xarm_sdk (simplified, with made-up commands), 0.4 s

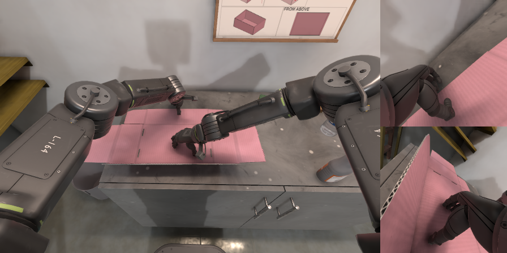R 470 32 814, 0 0 -100, 44 90 1, 70, tips 12 -2 105, 17 80 106, 4 80 104, -10 81 102, -23 81 89. L 681 63 814, -9 0 -100, -100 -3 9, 25, tips 13 -13 90, 13 -66 91, 5 -36 63, -8 -33 56, -18 -33 50. Base. Head 2 51. Camera 127 1 1382, 63 2 -78, 3 -100 0
right.set_servo_cartesian([470.5, 32.0, 813.9, 179.7, 0.1, 154.1])
right.set_gripper_position(734)
right.move_thumb(12.4, -2.3, 104.6)
right.move_index(17.3, 80.2, 105.5)
right.move_middle(3.8, 79.6, 104.3)
right.move_ring(-10.4, 81.0, 102.1)
right.move_little(-23.4, 80.8, 89.5)
left.set_servo_cartesian([680.6, 62.8, 814.1, 174.9, 0.1, -88.5])
left.set_gripper_position(263)
left.move_thumb(13.3, -13.4, 90.0)
left.move_index(13.2, -65.6, 91.2)
left.move_middle(4.9, -36.5, 62.6)
left.move_ring(-8.5, -33.4, 55.9)
left.move_little(-18.3, -33.1, 50.1)
base.move(0.0, 0.0, 0.0)
head.move(1.6, 51.2)

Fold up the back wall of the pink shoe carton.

right.set_servo_cartesian([469.8, 30.7, 798.4, 180.9, -0.2, 154.0])
right.set_gripper_position(748)
right.move_thumb(12.4, -2.0, 104.1)
right.move_index(17.2, 80.3, 105.5)
right.move_middle(2.7, 82.5, 106.3)
right.move_ring(-10.3, 81.1, 102.0)
right.move_little(-23.5, 81.4, 89.2)
left.set_servo_cartesian([681.6, 62.9, 813.1, 174.8, 0.0, -88.5])
left.set_gripper_position(266)
left.move_thumb(13.1, -13.4, 90.0)
left.move_index(13.1, -65.1, 91.4)
left.move_middle(4.9, -36.5, 62.5)
left.move_ring(-8.5, -33.5, 55.7)
left.move_little(-18.2, -33.1, 50.1)
base.move(-0.1, 0.0, 0.0)
